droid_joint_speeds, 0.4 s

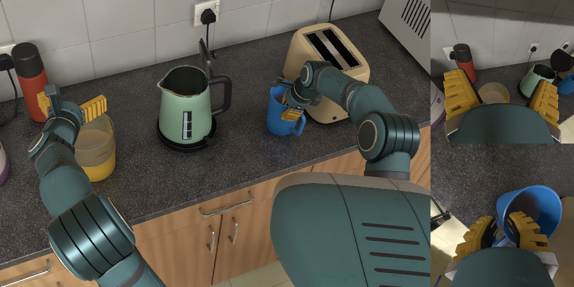R joints -7 48 -9 73 -5 44 102, 714 -161 130, 26 16 -95, 95 -20 23, 19. L joints -7 5 -36 114 107 32 43, 586 393 351, 96 -13 -26, -14 -99 0, 87. Torso joints 103. Camera -215 230 1219, 60 -12 -79, -12 -99 7

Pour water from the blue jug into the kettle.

[0.00, 0.00, 0.00, 0.00, 0.00, 0.00, 0.00, 0.99, 0.00, 0.00, 0.00, 0.00, 0.00, 0.00, 0.00, 0.00, 0.000]
